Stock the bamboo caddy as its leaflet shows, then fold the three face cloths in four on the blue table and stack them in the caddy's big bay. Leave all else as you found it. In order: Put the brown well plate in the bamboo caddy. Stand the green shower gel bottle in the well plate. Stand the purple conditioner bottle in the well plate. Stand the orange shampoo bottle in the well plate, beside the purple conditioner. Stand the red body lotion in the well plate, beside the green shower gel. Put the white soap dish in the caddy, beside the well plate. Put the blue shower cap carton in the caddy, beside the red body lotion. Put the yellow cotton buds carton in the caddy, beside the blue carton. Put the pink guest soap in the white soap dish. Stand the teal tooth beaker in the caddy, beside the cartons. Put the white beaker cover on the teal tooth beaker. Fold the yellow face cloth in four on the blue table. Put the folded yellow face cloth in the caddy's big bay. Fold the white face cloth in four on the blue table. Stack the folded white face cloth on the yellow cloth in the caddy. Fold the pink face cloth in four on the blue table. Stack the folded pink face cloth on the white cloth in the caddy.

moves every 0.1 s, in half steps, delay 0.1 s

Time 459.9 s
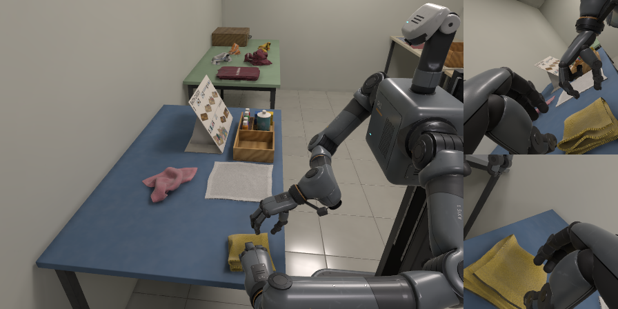C531 R524678423471596497405471489037t517520623i526574624m506574625r487540566e588653515 L513664381488579561516562423030t517476624i526430624m506430624r487460567e605627343

R504542475499512506500e488486474
R502536488500508502500e482486489
R501522496e489492496 Le501494496
Re496496501
hold
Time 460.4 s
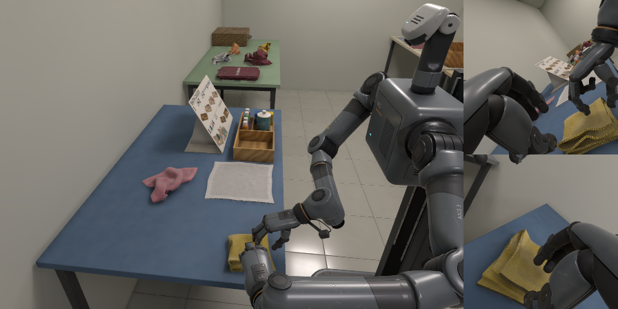C531 R525686419468595499405468497037t517520623i526574624m506574625r487540566e586651507 L513664381487579561516562423030t517476624i526430624m506430624r487460567e604626343

hold
R500508502
R500516502e493496505
R500520502e487490508
R501518504500500502500e489492506
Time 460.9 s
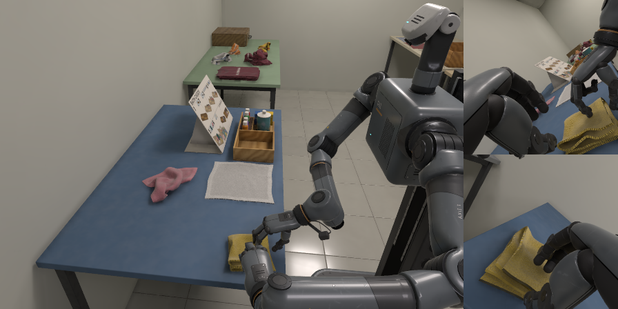C531 R525689419468595499405468497037t517520623i526574624m506574625r487540566e586650508 L513664381488578561516562423030t517476624i526430624m506430624r487460567e604626343

R501516504e497496505
R501512504
R500508502
hold
hold
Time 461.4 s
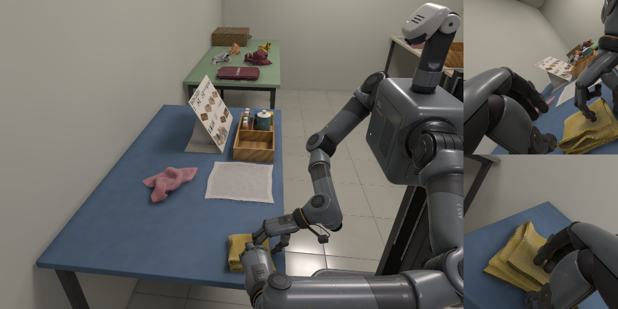C531 R525692420467595499406467497037t517520623i526574624m506574625r487540566e585649509 L513664381487578561516562423030t517476624i526430624m506430624r487460567e604626343

R500502500
R500504500
hold
R500504500
hold
Rt501498500
Rt501502500i500498500m500496499
R498504500500500510500t500505500i500496500m500494499
R496506501499500518500t500504501i500496500m500495500
R494506501500500522500t500503500i500496500m500496500
R496508501499500520500t500502500i500498500m500498500
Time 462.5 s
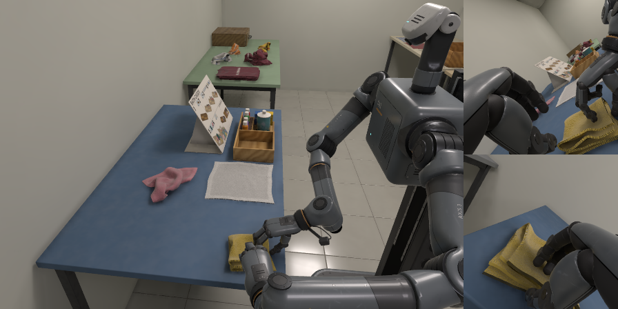C531 R524692419461592499408461497028t517525623i526570624m506569624r487540566e585650509 L513664381487578561516562423030t517476624i526430624m506430624r487460567e604626343

R496508503499502516500t501512497i499493499m500493498r500500498
R496506503500502510500t502519494i499489497m500490496r500500497
R496504501501500506500t501514496i499491498m500492497
Rt501505499i500496499m500496499r500500497
Rt500498502i500499501m500499501r500500497
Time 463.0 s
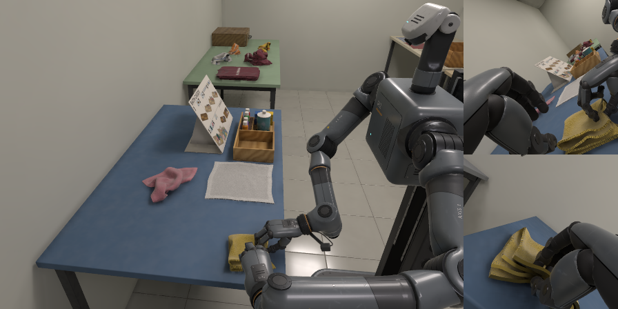C531 R523693420450587499413450497006t517540620i525562623m506561622r487540564e585650508 L513664381488578561516562423030t517476624i526430624m506430624r487460567e604626343

Rt500496502i500500501m500500501
Rt500496502r500500497
Rt500498501i500499500m500499501
Rr500501498
hold
Rt500507498i500496499m500496499r500501501
R496502501t501516495i499491498m500492497
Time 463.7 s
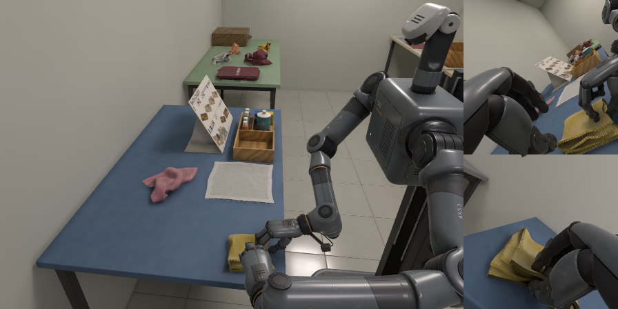C531 R523693420450587499413450497010t517535622i525562624m506560624r487541559e585650508 L513664381487578561516562423030t517476624i526430624m506430624r487460567e604626343

Rt502522491i499488496m500489495r500501500
Rt503520492i499488496m500489495r500501498
Rm500488495
Rt503519492i499488496r500501498
R498502500t503520492
Rt503520491i499487495m500487494
hold
Rt503521491
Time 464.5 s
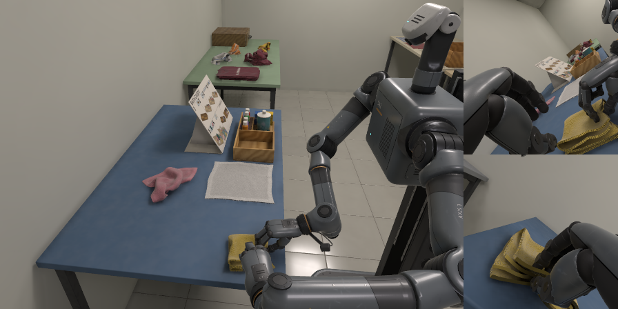C531 R523693420450587499413450497002t517540622i525559624m506558624r486543557e585650508 L513664381487578561516562423030t517476624i526430624m506430624r487460567e604626343

hold
R498498500
R496490501
R496482501
R496478501
R494478501
R494478501i499486495e488492504
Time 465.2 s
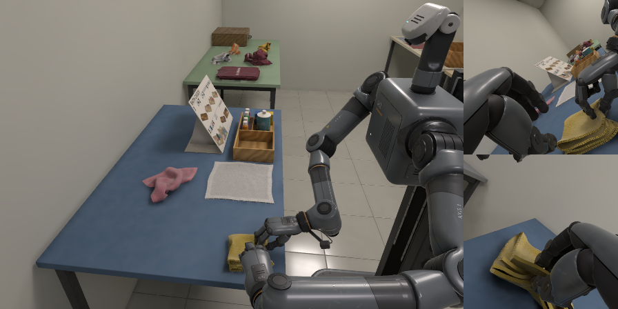C531 R522689420450587499413450497002t517540622i525559624m506558624r486543557e584649509 L513664381488578561516562423030t517476624i526430624m506430624r487460567e604626343

R496482501r500500499
hold
Rm500486494
R502498500
hold
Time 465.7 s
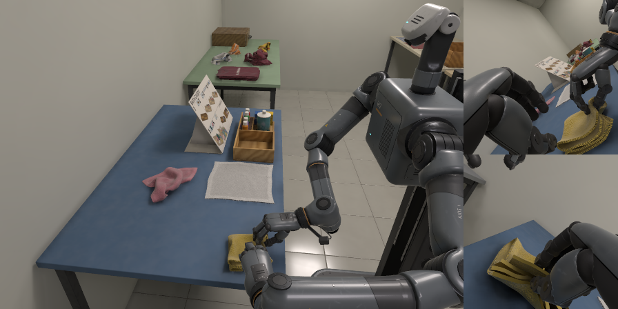C531 R521686420450587499413450497002t517540622i525558624m506558624r486543556e583648509 L513664381488578561516562423030t517476624i526430624m506430624r487460567e604626343

Rt503522490
hold
R496492499500500498500
R488478500
R480466501499500496500
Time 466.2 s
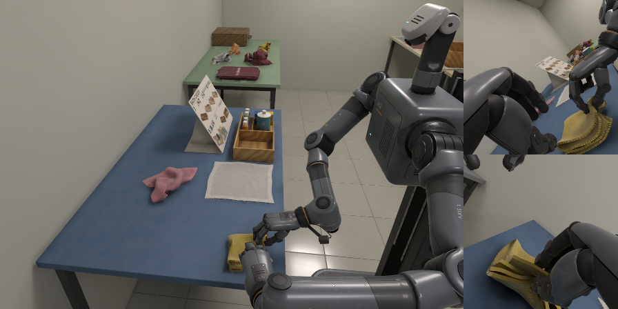C531 R521685419451587499413451497002t517540622i524558624m506558625r486543556e583648509 L513664381488578561516562423030t517476624i526430624m506430624r487460567e604626343

R476458504501500494500
R474450502501500494500
R472446502499500494500e480478499
R471440509499500492500e477476506
R471436519500500490500e480478511
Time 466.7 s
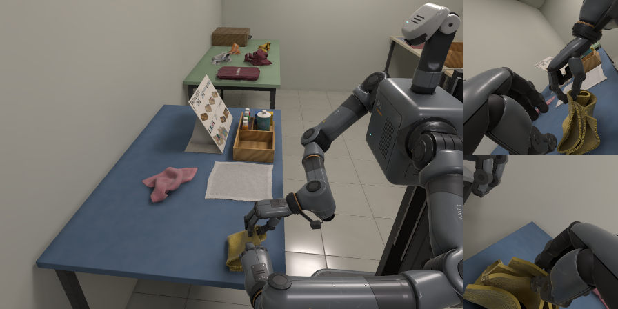C531 R514672420456590498410456497002t517540622i524558624m506557625r486543556e579644509 L513664381488578561516562423030t517476624i526430624m506430624r487460567e604626343

R473436531502500489500e483482519
R476440542500500490500e484484527
R480448552501500492500
R486456561501500492500
R491466568501502492500
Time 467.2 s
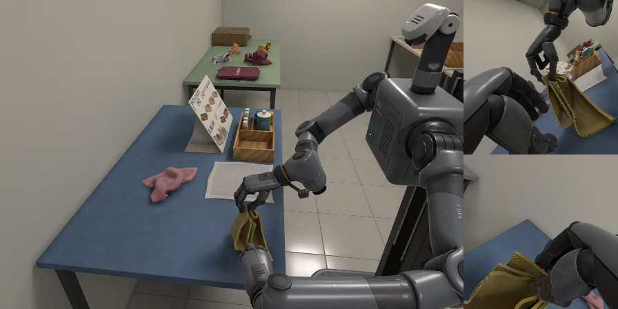C531 R507656431464593499407464497002t517540622i524558624m506557625r486543556e574639515 L513664381488578561516562423030t517476624i526430624m506430624r487460567e604626343

R496474574
R498478575500502498500e508500560
R498482577500502498500e510498561
R500486577501502496500e515500558
R502488577501502496500e519502556
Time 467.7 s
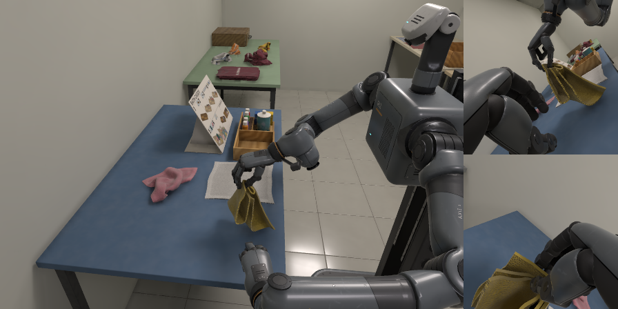C531 R507650451468595499405468499002t517540622i524558624m506557625r486543556e576640531 L513664381488578561516562423030t517476624i526430624m506430624r487460567e604626343

R502490577i499487495e523502555
R504492576500504498500e525500557
R504492576
R504492576501502496500
R506492578501502496500
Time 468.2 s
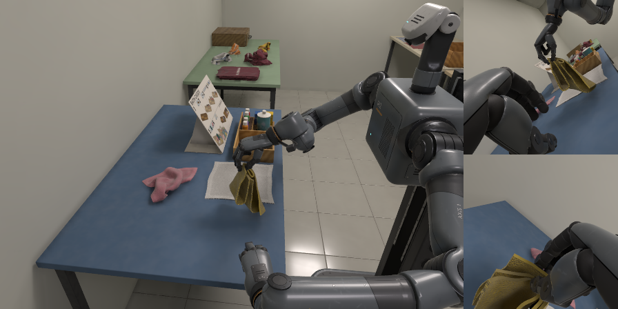C531 R508648472470595500405470501002t517539622i524558624m506557625r486543556e583640546 L513664381488578561516562423030t517476624i526430624m506430624r487460567e604626343

R506494578
R506494576502502498500i499487495
R508494576e537486553
R508494576500502498500e541484552
R508496578500504498500t503523490e546486549
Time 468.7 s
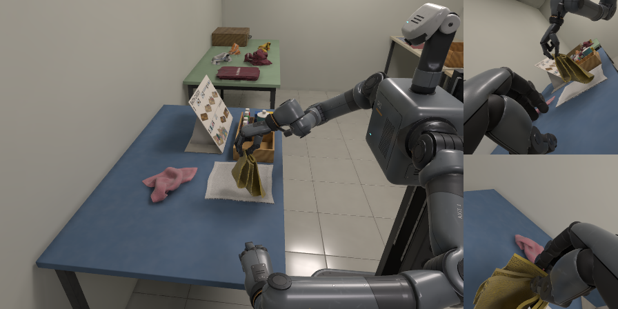C531 R510646493472596501404472502001t517539622i524557624m506557625r486543556e593639561 L513664381488578561516562423030t517476624i526430624m506430624r487460567e604626343

R510496577
R510496577502502498500m500486493
R510496575502502498500
R508496576500502498500
R510496575500502498500e553474538
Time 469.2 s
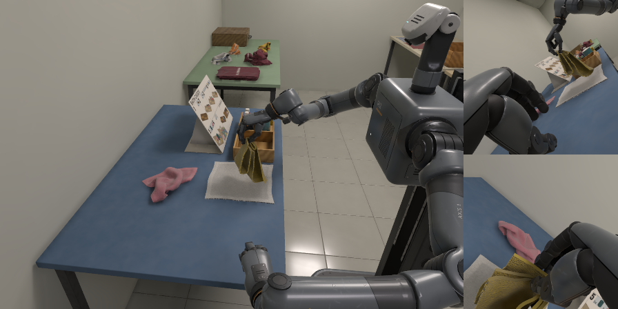C531 R513645516474597501404474504001t517539622i524557624m506557625r486543556e610634575 L513664381488578561516562423030t517476624i526430624m506430624r487460567e604626343

R510496577500504498500i499487495e555470538
R510496577
R510498577
R510500575502502498500
R510500575
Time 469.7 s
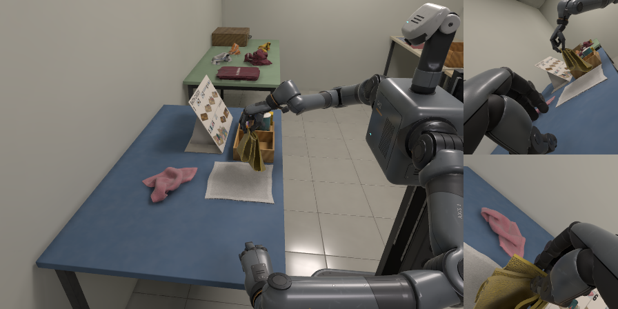C531 R515644535475597501403475506001t517539622i524557624m506557625r486543556e622627582 L513664381488578561516562423030t517476624i526430624m506430624r487460567e604626343

R510500577500504498500
R510500577
R510502575i499487495e544474511
R512504573502502500500e542478507
R511506569502504500500e537484504
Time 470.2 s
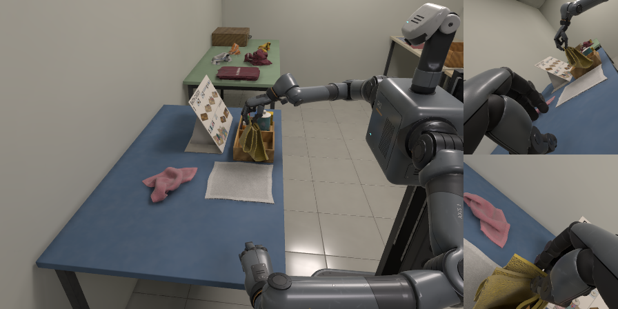C531 R518644555476597502403476508001t516539622i524557624m506557625r486543556e635621586 L513664381488578561516562423030t517476624i526430624m506430624r487460567e604626343

R510506561
R509506555500502500500
R508504549500502500500
R505504544
R506504536
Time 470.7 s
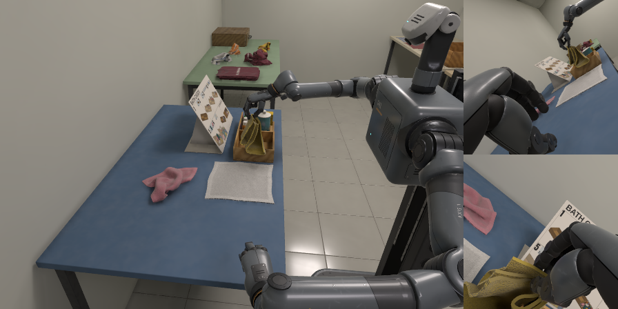C531 R520645571476597502403476510001t516539622i524557624m506557625r486543556e643618587 L513664381488578561516562423030t517476624i526430624m506430624r487460567e604626343

R505504530500502500500
R504504524
R503502516
R501500508
hold
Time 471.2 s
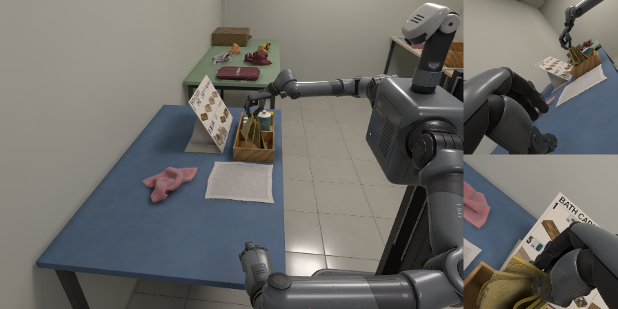C531 R521646577476597502403476511001t516539622i524557624m506557625r486543556e645617586 L513664381488578561516562423030t517476624i526430624m506430624r487460567e604626343

hold
hold
hold
hold
hold
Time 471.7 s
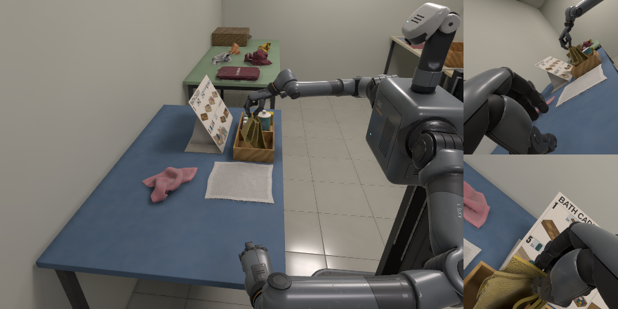C531 R521646578476597502403476511001t516539622i524557624m506557625r486543556e645617586 L513664381488578561516562423030t517476624i526430624m506430624r487460567e604626343

hold
hold
hold
hold
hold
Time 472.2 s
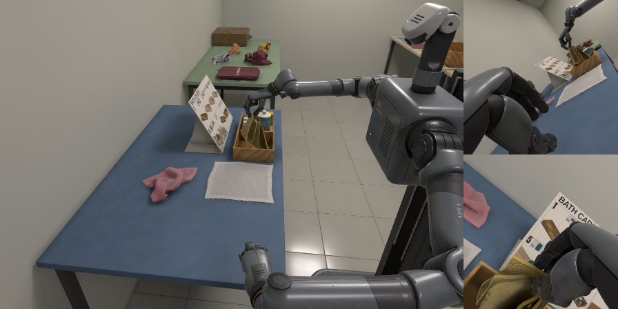C531 R521646578476597503403476511001t516539622i524557624m506557625r486543556e645617586 L513664381488579561516562423030t517476624i526430624m506430624r487460567e604626343

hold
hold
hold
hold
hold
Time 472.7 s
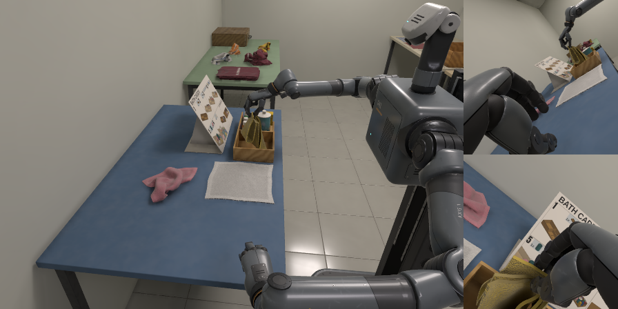C531 R521646578476597503403476511001t516539622i524557624m506557625r486543556e645617586 L513664381488578561516562423030t517476624i526430624m506430624r487460567e604626343

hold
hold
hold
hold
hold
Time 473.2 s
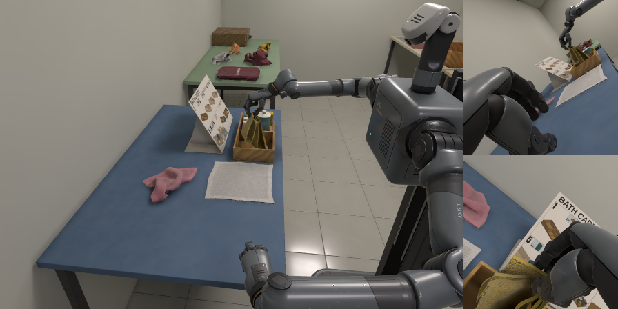C531 R521646578476597503403476511001t516539622i524557624m506557625r486543556e645617586 L513664381488578561516562423030t517476624i526430624m506430624r487460567e604626343

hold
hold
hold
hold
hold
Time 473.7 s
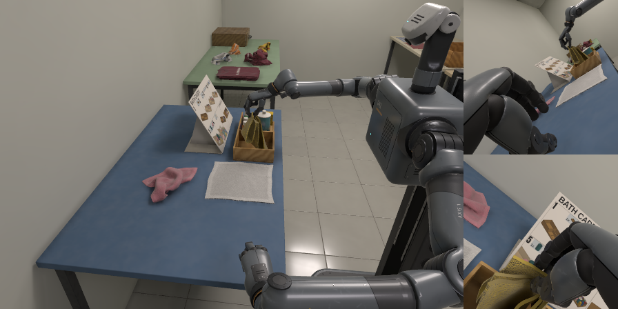C531 R521646578476597503403476511001t516539622i524557624m506557625r486543556e645617586 L513664381488578561516562423030t517476624i526430624m506430624r487460567e604626343

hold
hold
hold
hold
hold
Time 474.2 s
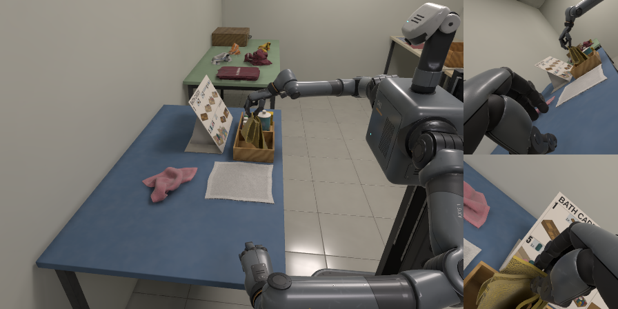C531 R521646578476597503403476511001t516539622i524557624m506557625r486543556e645617586 L513664381488578561516562423030t517476624i526430624m506430624r487460567e604626343

R489494494500504500500
R476492488500510498500
R465490485499516496500
R461490482499518494500
R461490482499520494500
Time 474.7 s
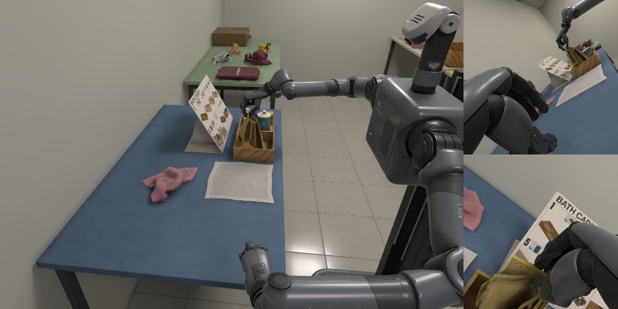C531 R516645575479598504404478519001t516539622i524557624m506557625r486543556e639618587 L513664381487579561516562423030t517476624i526430624m506430624r487460567e604626343

R463492484497524496500
R471494486497524496500
R478496489499524494500t504524490i499487495
R487500494499524494500
R493504497497524494500
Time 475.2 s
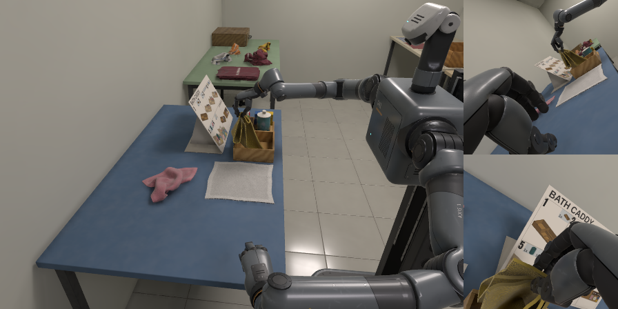C531 R508643572485599506410484540001t516539623i524556624m506557625r486543556e624620585 L513664381487579561516562423030t517476624i526430624m506430624r487460567e604626343

R500512502497524494500
R507522503497524494500t505525489
R511532506497522494500
R513540508497522494500
R516544510497522494500
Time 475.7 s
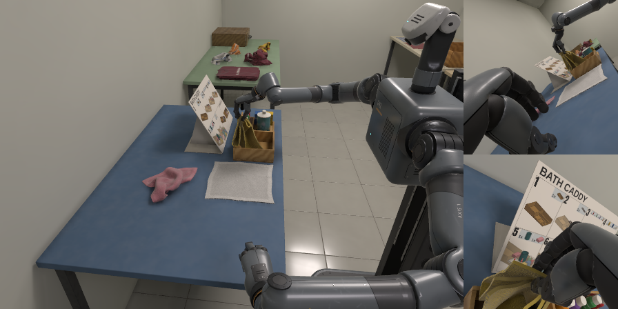C531 R510650573492600506422490561001t515539623i524556624m506557625r486543556e618624583 L513664381488579561516562423030t517476624i526430624m506430624r487460567e604626343

R518544509497518494500
R518538509497514496500
R518532509498512498500e510504500
R515526508498510498500
R511520506500508498500
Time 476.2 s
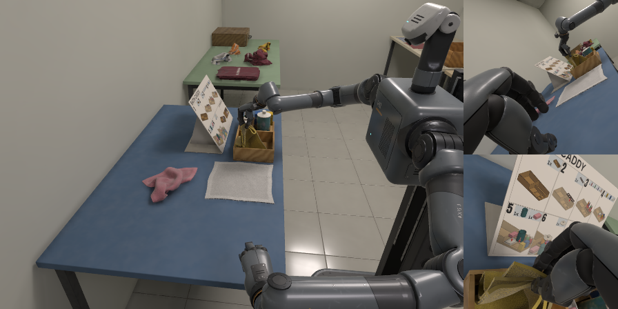C531 R514660575495600504430494571001t515539623i524556624m506557625r486543556e620627582 L513664381488578561516562423030t517476624i526430624m506430624r487460567e604626343

R507510503500504498500
hold
hold
hold
hold
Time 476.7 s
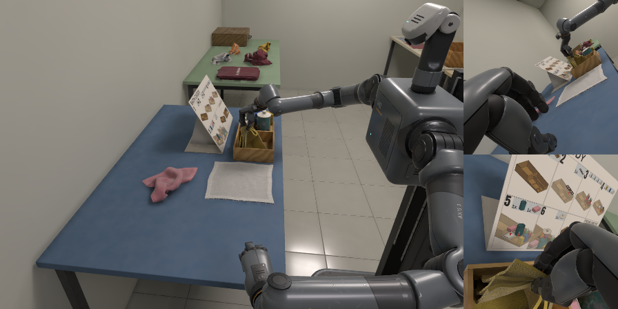C531 R515662576497600504432495573001t515539623i524556624m506557625r486543556e621627582 L513664381488578561516562423030t517476624i526430624m506430624r487460567e604626343

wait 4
R506506501500494502500
R514510502502488502500
R522514500503484504500
R524516500503482504500
R525520502503480504500
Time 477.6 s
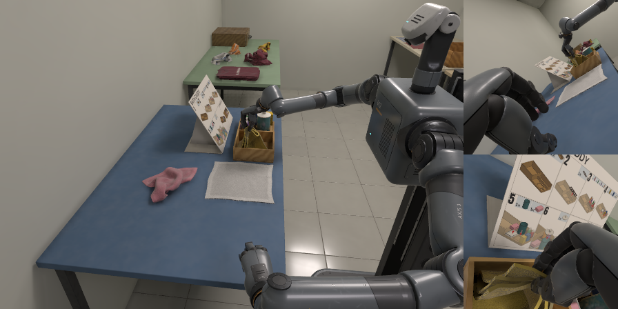C531 R518663576495600505426493567001t515539623i524556624m506557625r486543556e626627583 L513664381488578561516562423030t517476624i526430624m506430624r487460567e604626343

R525522502503478504500
R525524502503478506500
R527524502503478506500
R527526504503478506500
R525526504503478506500e543482503
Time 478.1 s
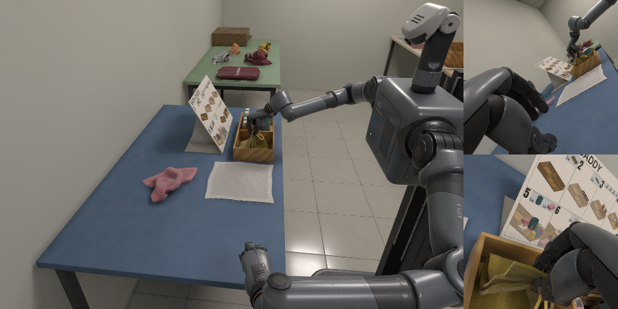C531 R524670576490599506415488551001t515539623i524556624m506557625r486543556e639624585 L513664381488578561516562423030t517476624i526430624m506430624r487460567e604626343

R521526503501480506500
R519524503501482504500
R517522503501484504500m500486493
R513516504503488504500
R509508503500494502500
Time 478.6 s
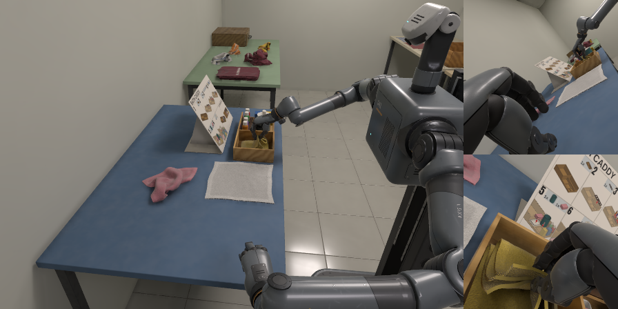C531 R530676577484599505407484534001t516539623i524556625m506557625r486543556e648620585 L513664381488578561516562423030t517476624i526430624m506430624r487460567e604626343

R502504502500498500500m500486493
R500502500
hold
Ri499487495
hold
R502502498500498498500
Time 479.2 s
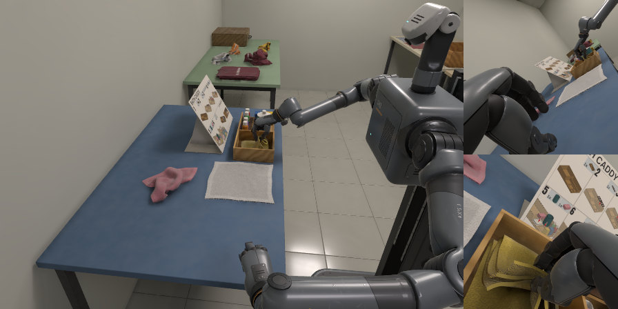C531 R531677577484598505406483531001t516539623i524556625m506556625r486543556e650620585 L513664381488578561516562423030t517476624i526430624m506430624r487460567e604626343

R507504495499492494500i499486494
R509506491496488490500
R511508490496488490500
R511508490498490490500
R511506492499490492500
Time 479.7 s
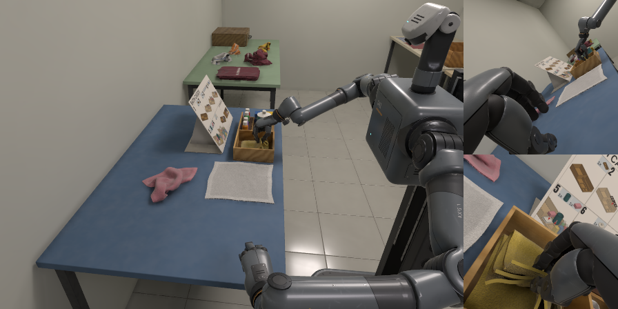C531 R533679575490599503403489524001t516539623i524556625m506556625r486543556e649616586 L513664381488578561516562423030t517476624i526430624m506430624r487460567e604626343

R507502495497492494500
R504502497m500486493
hold
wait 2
Rt503518492i499491496m500491494r500499502
Rt501503498i500501499m500501498r500497506
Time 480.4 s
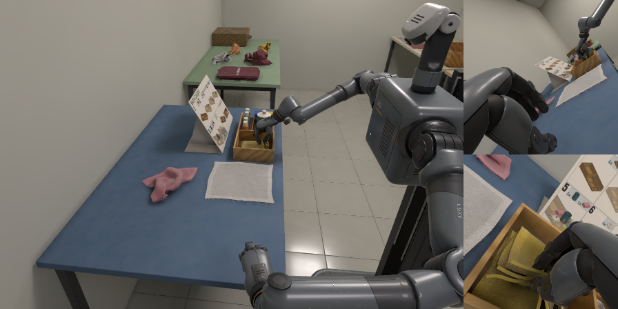C531 R535680574493600501402493520001t516539623i524556625m506556625r486543556e648612587 L513664381488578561516562423030t517476624i526430624m506430624r487460567e604626343

Rt500491501i501508500m500508500r500499506
Rt500489501i501509500m500509500r500498507
Rt500489501i501508500m500509500r500500506
Rt500495500i500503500m500504500r500499504
Rt500499500m500501500
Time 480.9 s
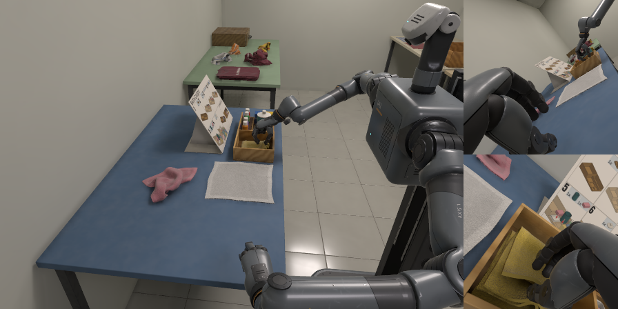C531 R535680574493600501402493520022t516528623i525566624m506566624r487540566e648612587 L513664381488578561516562423030t517476624i526430624m506430624r487460567e604626343

Rm500499500
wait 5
R502488500
R504476499
R508464499502498498500e501456508
R508458499501496496500
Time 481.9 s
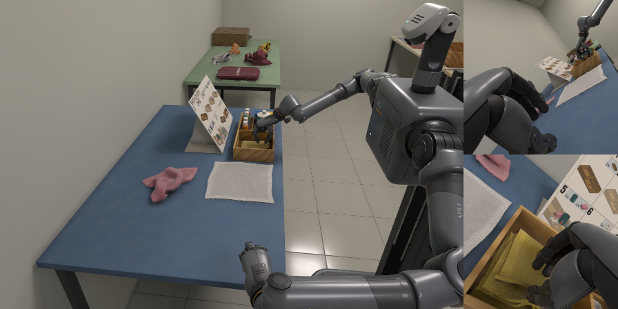C531 R535677574493600501402493520022t517528623i525566624m506566624r487540567e648610588 L513664381488579561516562423030t517476624i526430624m506430624r487460567e604626343

R508456497499494494500
R505456493499494492500
R505462493499494492500
R503468493499496492500
R501482496
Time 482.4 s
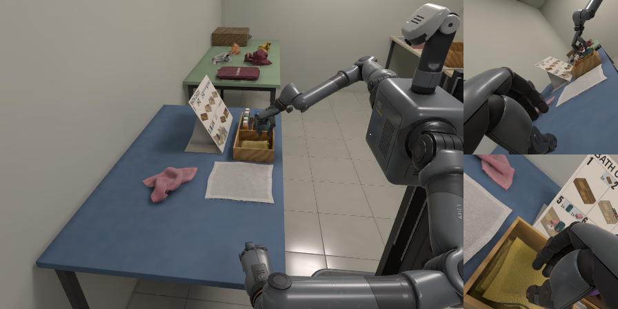C531 R537666573498600500401498515022t517528623i525566624m506566624r487540567e648596589 L513664381488578561516562423030t517476624i526430624m506430624r487460567e604626343

hold
hold
hold
R493498495500498500500t500498500i500502500m500502500 L498498500496494499500t500498500i500502500m500502500
R486496490e484484503 L494498503489490496500t500496499i500501500m500501500
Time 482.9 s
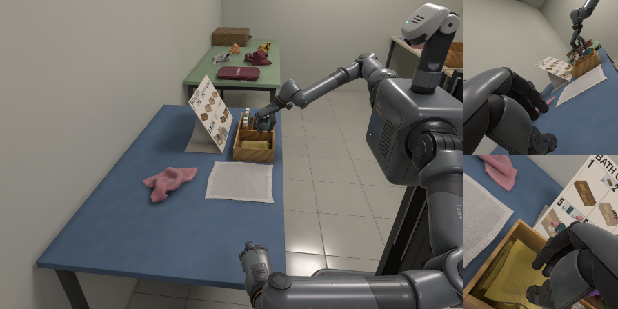C531 R536664572500600500401500514022t516527623i525566624m506566624r487540567e646593589 L513664381487579560518561423029t517476624i526431624m506430624r487460567e605625343

R482494489500498500500 L493498507485486492500t500491498i500503499m500503499r500500498
R480494487500498500500 L490500512482484489500t500499500i500501500m500501500r500499500
R475494484500496500500 L486498516480482489500t500496500i500502500m500502500r500500499
R473496482 L485500519478480487500t500504501i500500501m500500501r500500501
R469494481498496500500 L484502525476478488500
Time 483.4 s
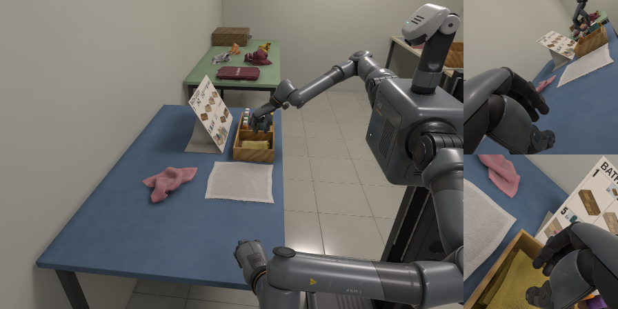C531 R531662569501600501401500512026t516526624i525568624m506568624r487540567e641592590 L510664384487588545533546418021t517470623i525433624m506433624r487460566e607620340

R466496479498496500500 L482500529476478488500
R464496479500496502500 L483500533476478488500
R462498478500496502500 L481502535476480490500
R462498476500496500500 L480502538476480490500
R462498476500496500500 L478502538478478487500
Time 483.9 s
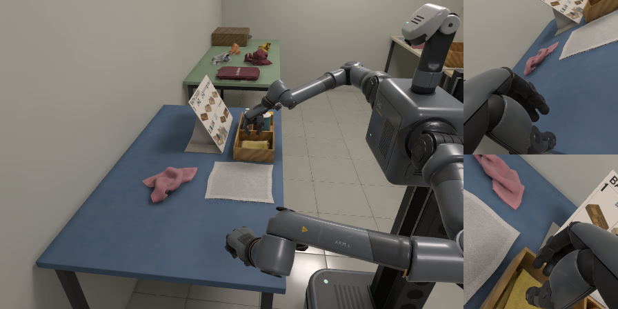C531 R521661563500600500400500509026t516526624i525568624m506568624r487540567e633603590 L505665391492597521554522419025t517474624i525433625m506432625r487460567e604607337

R462500476500498500500 L478502540478478487500
R462504476500498500500 L477504544478478489500
R462506476500498498500 L474506553482476491500
R462508476 L469506562489474494500
R462508476500498500500 L467506574493474497500
